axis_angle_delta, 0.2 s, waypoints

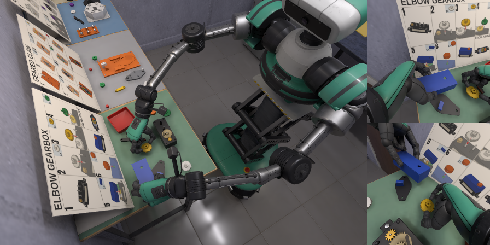R 684 -38 21, -13 34 -93, 94 34 0, 20, tips 17 22 107, 17 70 108, 6 45 63, -10 43 56, -22 42 51. L 734 104 81, 0 -56 -83, -100 0 0, 46, tips 15 -16 124, 24 -78 125, 7 -78 125, -10 -43 55, -22 -42 51. Base. Camera 753 334 795, -28 -45 -85, -88 47 5

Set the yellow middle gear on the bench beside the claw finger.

right position: 0.1 0.0 -1.7; rotation: 0.06 -0.96 -0.28 0.5; gripper: 0.5; thumb: 0.0 0.9 -0.3; index: 0.2 -1.0 -0.4; middle: 0.0 0.1 -0.1; ring: 0.0 0.0 0.0; little: 0.0 0.0 0.0
left position: -0.1 0.0 0.1; gripper: 3.2; thumb: 0.4 -3.6 -1.1; index: -0.2 1.9 -0.4; middle: -0.1 1.9 -0.5; ring: 0.0 0.0 0.0; little: 0.1 0.0 0.0
base: 0.0 0.0 0.0
